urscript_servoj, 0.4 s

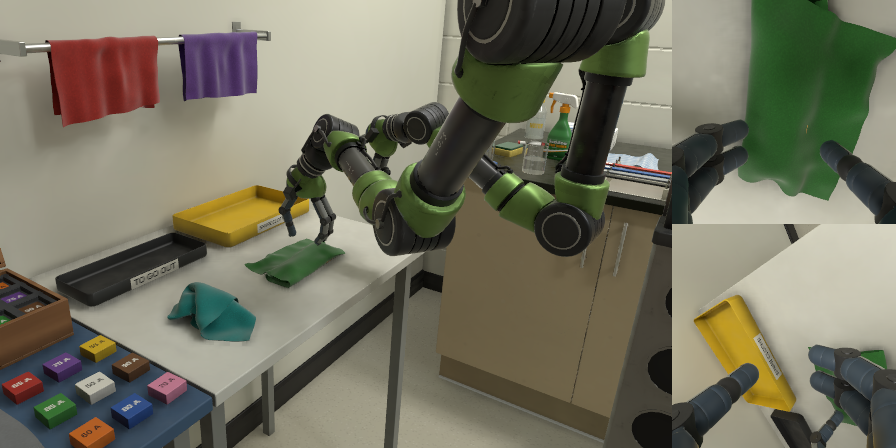R joints 5 -4 125 -11 -47 -158, 588 -273 172, 57 0 -82, -77 34 -54, 39, tips 0 -29 146, 12 28 146, -12 28 147. L joints -35 29 76 -25 -75 -140, 601 -96 71, -2 0 -100, 100 8 -2, 56, tips 0 37 145, 12 -36 147, -12 -36 146. Torso joints 660. Base. Camera -88 822 549, 52 -77 -37, -83 -56 2
servoj([0.0816, -0.0746, 2.1788, -0.1995, -0.8271, -2.7578]) # right
rq_move(176) # right
set_thumb([0.000, -0.029, 0.146]) # right
set_index([0.012, 0.028, 0.146]) # right
set_middle([-0.012, 0.028, 0.147]) # right
servoj([-0.6177, 0.5060, 1.3310, -0.4334, -1.3063, -2.4433]) # left
rq_move(141) # left
set_thumb([0.000, 0.037, 0.145]) # left
set_index([0.012, -0.036, 0.147]) # left
set_middle([-0.012, -0.036, 0.146]) # left
set_torso([0.660])
set_base([0.000, 0.000, 0.0000])

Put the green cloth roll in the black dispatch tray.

rq_move(175) # right
set_thumb([0.000, -0.028, 0.146]) # right
set_middle([-0.012, 0.027, 0.147]) # right
servoj([-0.6235, 0.4951, 1.3146, -0.4382, -1.2840, -2.4262]) # left
rq_move(113) # left
set_thumb([0.000, 0.045, 0.145]) # left
set_index([0.012, -0.045, 0.147]) # left
set_middle([-0.012, -0.045, 0.147]) # left
set_base([0.000, 0.000, -0.0001])
